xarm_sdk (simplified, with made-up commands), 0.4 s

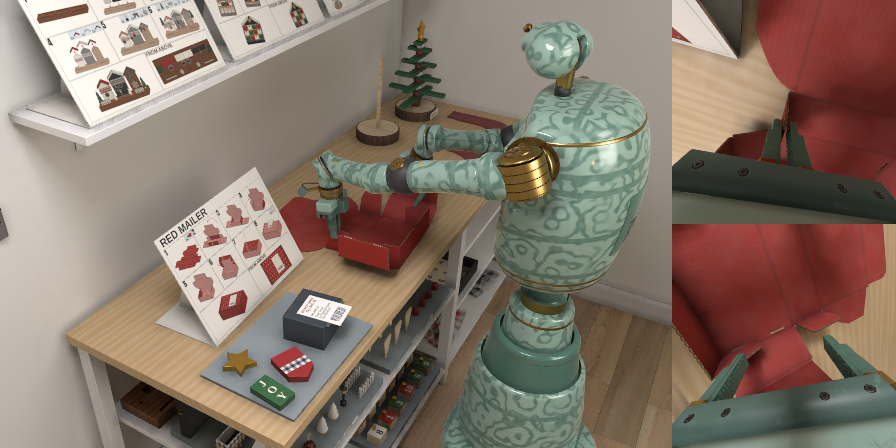R 498 -117 104, 35 7 -93, 93 -6 35, 105. L 587 131 62, -14 3 -99, 8 -100 -4, 9. Base. Camera -249 1543 1143, 43 -73 -54, -86 -51 1
right.set_servo_cartesian([497.9, -117.4, 104.4, 159.4, -5.0, 88.3])
right.set_gripper_position(809)
left.set_servo_cartesian([586.9, 131.0, 61.6, -177.6, 7.7, 4.9])
left.set_gripper_position(68)
base.move(0.0, 0.0, 0.0)

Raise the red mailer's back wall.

right.set_servo_cartesian([499.4, -117.3, 99.9, 158.4, -5.1, 88.0])
right.set_gripper_position(811)
left.set_servo_cartesian([585.8, 129.5, 60.1, -177.5, 7.0, 4.9])
left.set_gripper_position(2)
